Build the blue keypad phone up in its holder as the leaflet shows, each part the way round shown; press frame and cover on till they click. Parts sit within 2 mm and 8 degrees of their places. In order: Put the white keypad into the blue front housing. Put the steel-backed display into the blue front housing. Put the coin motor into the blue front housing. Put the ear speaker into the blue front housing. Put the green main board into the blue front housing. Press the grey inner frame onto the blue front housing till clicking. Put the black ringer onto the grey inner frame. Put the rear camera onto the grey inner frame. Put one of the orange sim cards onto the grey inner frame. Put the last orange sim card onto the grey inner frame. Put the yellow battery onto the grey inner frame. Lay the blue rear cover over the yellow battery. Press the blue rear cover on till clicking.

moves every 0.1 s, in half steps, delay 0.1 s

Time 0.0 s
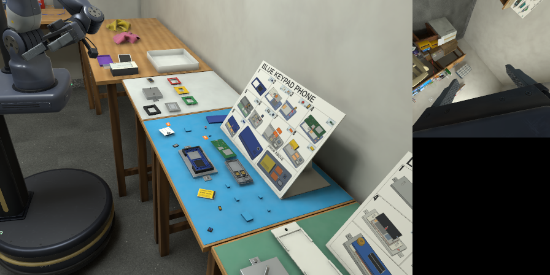C533 R391577458464518408582459460110e357508535

hold
B501498500
B503493501
B506487503
B509480505
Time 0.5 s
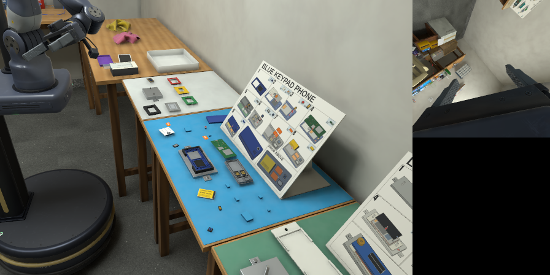C533 R392577456464518408582459460110e358508534

B513473506
B516467507
B518461508
B520456509
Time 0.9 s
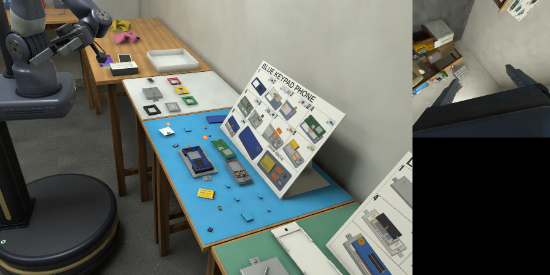C533 R402577447466518408583459462110e366508524

B523452510
B525447511
B526444511
B527441512
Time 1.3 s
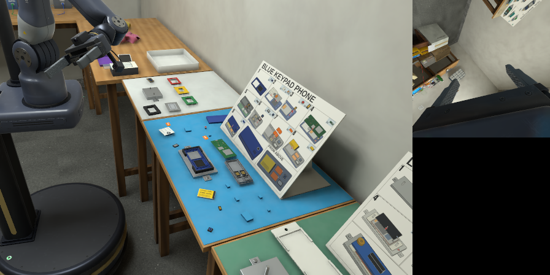C533 R420577429469518407584459464110e380508507

B529440513
B530438513
B530436514
B530436514
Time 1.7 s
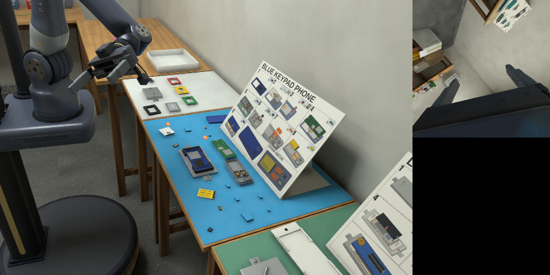C533 R443577409473518405585459468110e399508486

B530437513
B530437513
B529439513
B527443512
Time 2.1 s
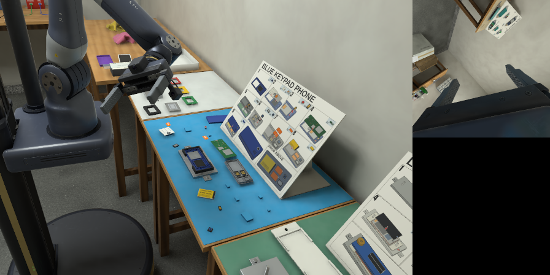C533 R467577389477518404587459471110e420508464

B526445511
B523450510
B522453510
B519459509
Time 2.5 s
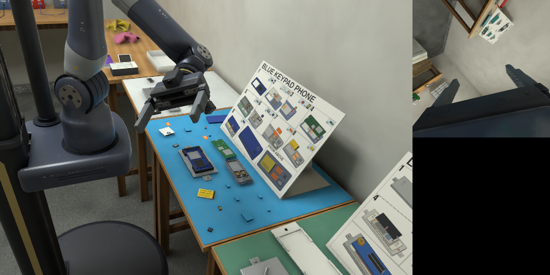C533 R487577374480518404588459474110e439508446

B517464508
B514471506
B511477505
B507484503
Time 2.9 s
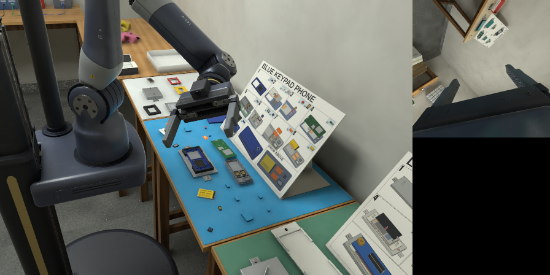C533 R501577364482518403588459476110e452508434

B504490502
hold
hold
hold
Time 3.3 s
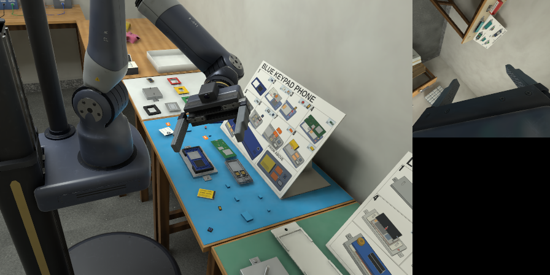C533 R504577362483518403588459477110e456508431

R500504500
R500518500e500518500
R500534500e498536501
R500546500e502544499
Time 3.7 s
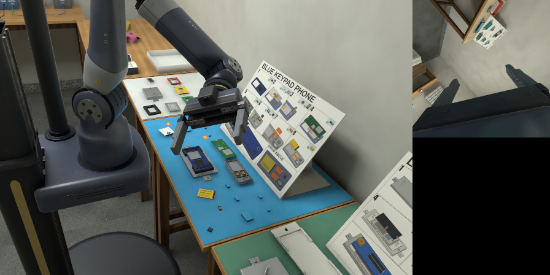C533 R504580362483518403588459477110e456509431

R500548500e506542498
R499548498e506542498
R500542500e502540499
R500536500e498538501
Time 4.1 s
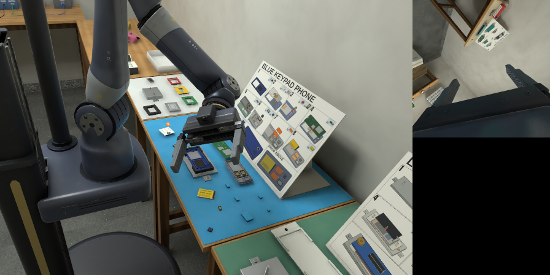C533 R504591362483518403588459477110e457519431

R500538500e498540501
R500534500e496540501
R500522500e490534502
hold
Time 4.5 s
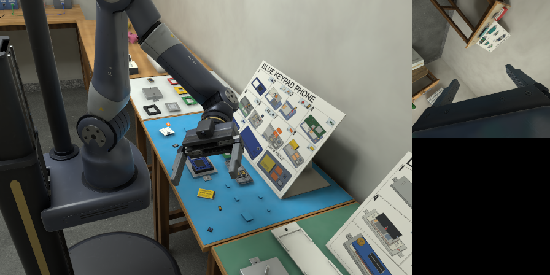C533 R504599362483518403588459477110e457528431

hold
hold
hold
hold
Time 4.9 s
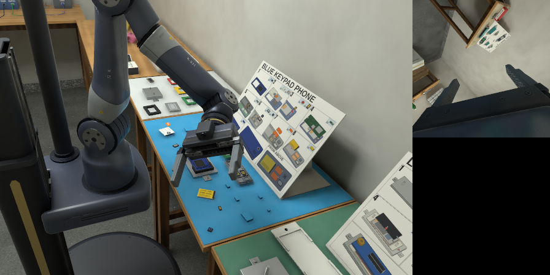C533 R504599362483518403588459477110e456530431

R500502503503498500460
R501506512506496501460
R504514537514490502460
R506524564525482504460
R506530589535474505464
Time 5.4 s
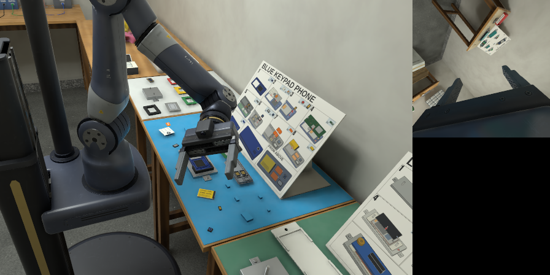C533 R504601366486523404590462478090e453529432

R506538603542470507500
R503540610542468507500
R500540612540468509500
R496538613540468509500
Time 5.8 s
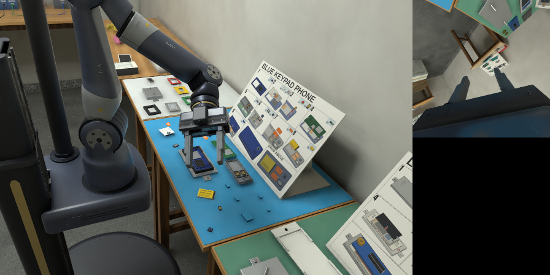C533 R505608387504549413595471489055e437528434

R493538612540468509500
R488538613537470508500
R486538610537470508500
R483538612537470508500
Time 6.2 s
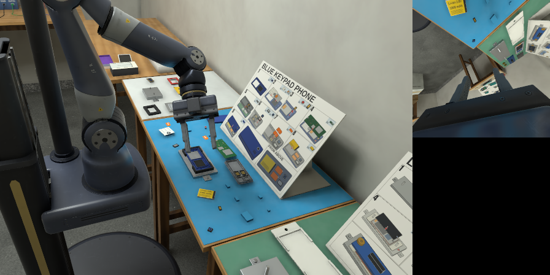C533 R504617412519571432597478504054e426529431

R479536610535470508500
R476536612535470508500
R472536610535472508500
R468536608535472508500
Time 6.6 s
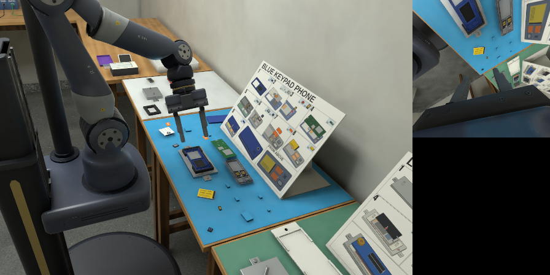C533 R499625436528587458596480522054e422530425

R464538610535472508500
R462538607533472506500
R461538605532474507500
R457538603532474507500
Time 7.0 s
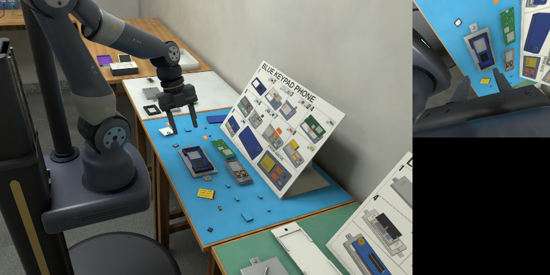C533 R492633460529595486590477536054e424530421

R455540604533474506500
R452540602535476508500
R452538599532476507500
R455534585528480505500
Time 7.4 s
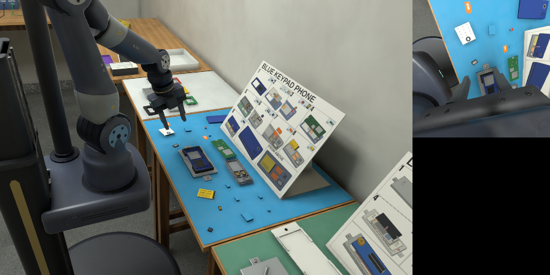C533 R482641482525596514584472547054e431529424

R462528568523484506500
R477518540515490504500
R491508518
R496502505503498500500
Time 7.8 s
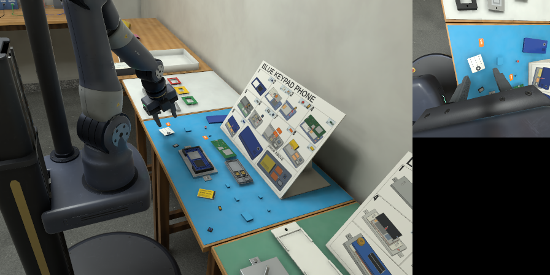C533 R474647497519593531579466552054e437528432

R500500503
hold
R500500500
hold
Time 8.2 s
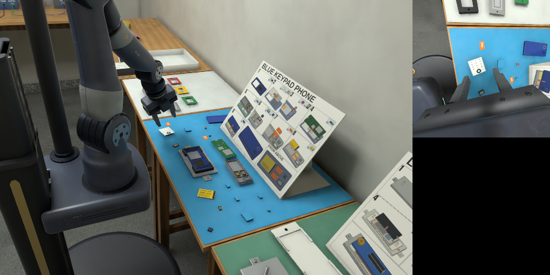C533 R474648498519593532578466552054e437528433

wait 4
R503498498
hold
hold
hold
R499502498
R500504500495500503500
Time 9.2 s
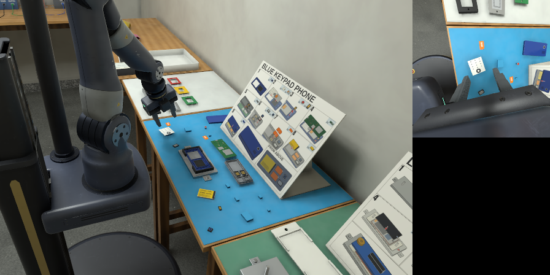C533 R474648497519593532578466552054e437528433

R504510502485500510500
R505520504474500515500
R505530507465500520500
R505536507462500522500
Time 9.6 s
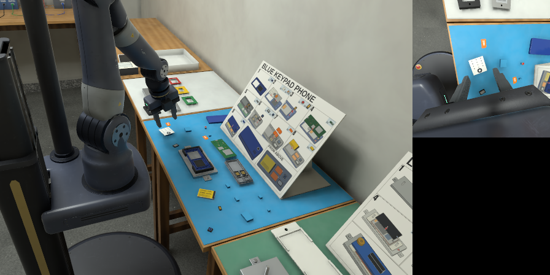C533 R475650498513597522580477555054e441528440

R505536504471502518500
R503530500482502510500
R500516500
R500506500
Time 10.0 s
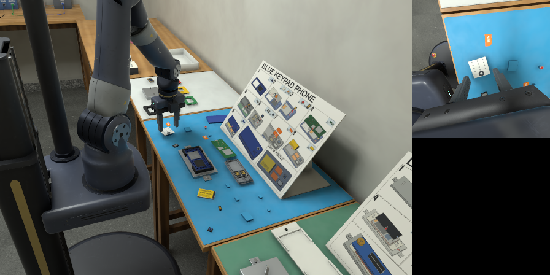C533 R476658499500600500582500557054e451531456

hold
hold
hold
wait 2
R500502500
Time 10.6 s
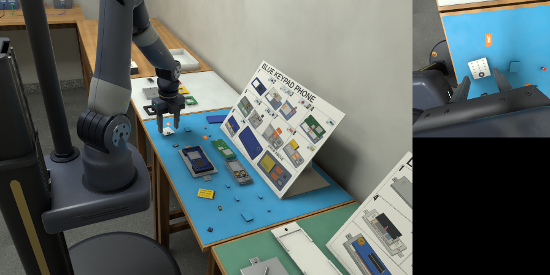C533 R476658499500600500582500557054e451532457

R500506500
R500512500
R499516498
R499514498
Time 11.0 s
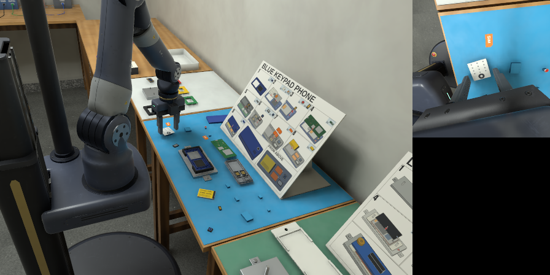C533 R476660500500600500582500557054e452532459

R500508500500498500487
R500504500
hold
hold
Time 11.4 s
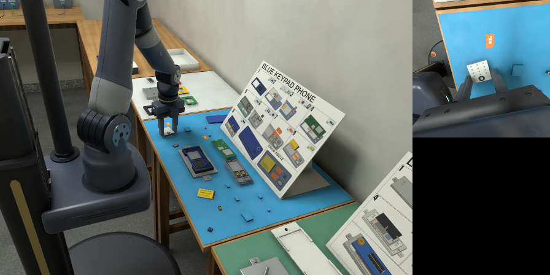C533 R475662500500600500582500558043e453533461

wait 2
R499494498
R502488496
R511468488500502500500
R521450474500506500500
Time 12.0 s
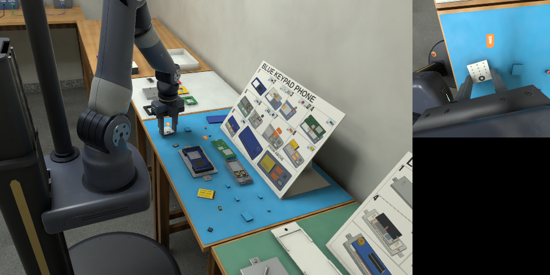C533 R475661499500600500582500558043e452533460

R537454448502510499500
R554468423500512500500
R562484413500514500500
R565494411500516500500
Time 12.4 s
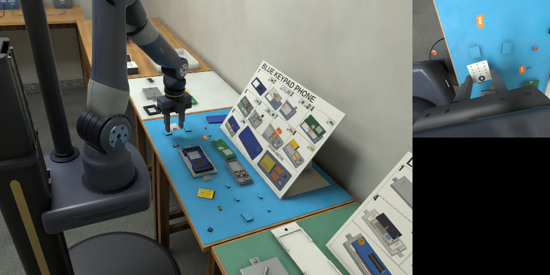C533 R483652489500600500585500552043e449529447

R565504411500516500500
R563516412497514500500
R550528429497510500500
R533534450499506498500
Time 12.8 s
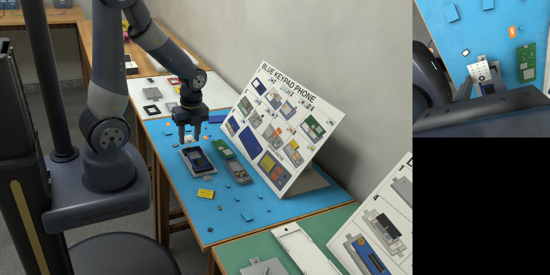C533 R497653470499600501591500542043e452529443

R518528473499504498500
R506516491
hold
hold
